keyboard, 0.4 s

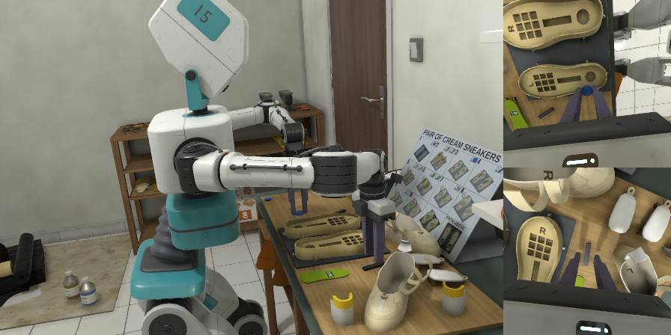R 268 582 1024, 0 100 0, 32 0 -95, 34. L 98 545 1285, 0 100 1, -99 1 -15, 27. Base. Camera 635, -3 29 96, 99 10 0

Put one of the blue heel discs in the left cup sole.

L> a7 f19 s21 x3
